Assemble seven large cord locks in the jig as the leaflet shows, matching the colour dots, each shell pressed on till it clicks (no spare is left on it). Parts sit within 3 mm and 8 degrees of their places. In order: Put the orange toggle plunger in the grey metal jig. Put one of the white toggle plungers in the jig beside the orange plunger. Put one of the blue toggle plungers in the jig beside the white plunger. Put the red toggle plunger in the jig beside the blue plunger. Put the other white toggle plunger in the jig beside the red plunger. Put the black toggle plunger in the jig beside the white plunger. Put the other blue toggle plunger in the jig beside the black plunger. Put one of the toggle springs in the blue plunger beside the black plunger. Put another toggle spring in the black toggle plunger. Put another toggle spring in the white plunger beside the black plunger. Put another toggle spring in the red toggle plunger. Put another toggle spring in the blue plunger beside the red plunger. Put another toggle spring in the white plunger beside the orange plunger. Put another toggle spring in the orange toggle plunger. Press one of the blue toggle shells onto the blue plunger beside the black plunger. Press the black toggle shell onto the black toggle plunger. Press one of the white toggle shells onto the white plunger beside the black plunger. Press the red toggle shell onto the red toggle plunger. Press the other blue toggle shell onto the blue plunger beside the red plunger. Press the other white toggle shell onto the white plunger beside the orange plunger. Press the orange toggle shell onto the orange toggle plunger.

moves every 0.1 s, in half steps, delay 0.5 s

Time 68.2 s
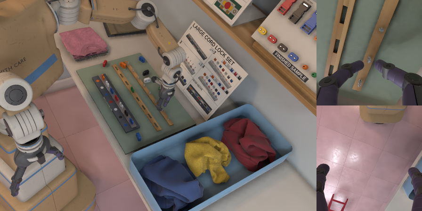C549 R449700352500600500562500579126t500426646i500574647e399624334 L545776488500600500558500581017t500517646i500484647e509672513

Lt500496500i500505500
hold
Lt500496501i500505500
Lt500496501i500504500
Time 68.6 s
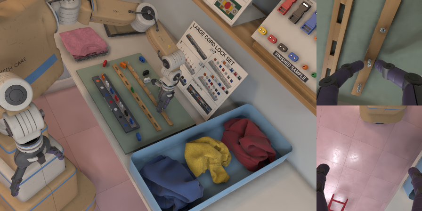C549 R449700352500600500562500579126t500426646i500574647e399624334 L545778488500600500558500581017t500517646i500484647e509673512

Lt500499500i500503499
Lt500499500i500501500
L497494499t500499500i500501500
L494474499i500501500
L491452497500504500500t500498499i500503499
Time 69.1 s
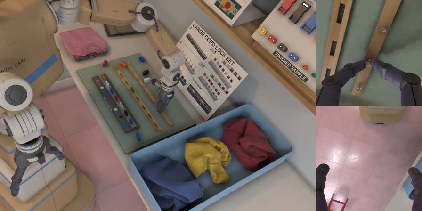C549 R449700352500600500562500579126t500426646i500574647e399624334 L545778488500600500558500581008t500513646i500488647e509673512

L472444482500512500500t500498499
L447450465500520500500
L428464451500528500500
L418482446501534502500
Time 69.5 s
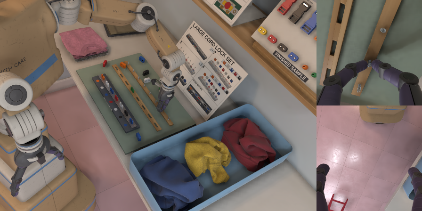C549 R449700352500600500562500579126t500426646i500574647e399624334 L545778488500600500558500581005t500511646i500490647e509672513

L414492444501536502500e506496487
L418496446499532503500i500503499e509500477
L428498451499524503500e510502475
L441502464501514502500e509508473
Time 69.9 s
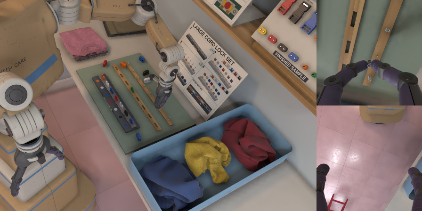C549 R449700352500600500562500579126t500426646i500574647e399624334 L538767483501600500566500575004t500511646i500490647e507667518

L460506475500506500500e508504478
L476508485498502501500e505504485
Li500502499e502506492
L494498499
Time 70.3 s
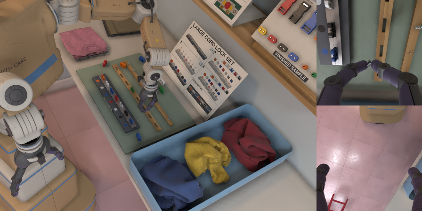C549 R449700352500600500562500579126t500426646i500574647e399624334 L521766472500600500582500557003t500511646i500491647e509667515

hold
hold
L487498491500500504500
L479500485499500510500
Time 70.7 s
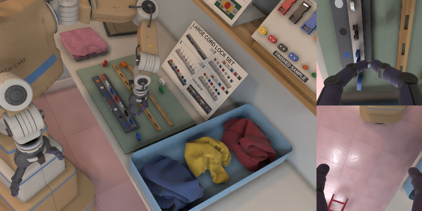C549 R449700352500600500562500579126t500426646i500574647e399624334 L514768467500600500585500553003t500511646i500491646e509668512

L479502485
L484504489500500504500
L490506495
L494510499
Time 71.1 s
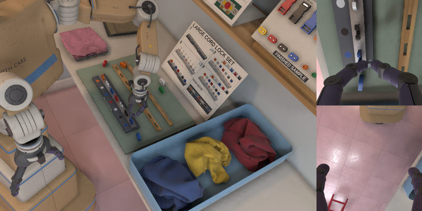C549 R449700352500600500562500579126t500426646i500574647e399624334 L514768467499600500585501553003t500511646i500491646e510669511

L497514499
L497514499
L497510499
L497506499
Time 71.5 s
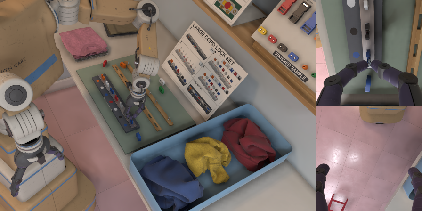C549 R449700352500600500562500579126t500426646i500574647e399624334 L510769464494600500584505553003t500511646i500491646e510670509

L497502499
hold
hold
hold
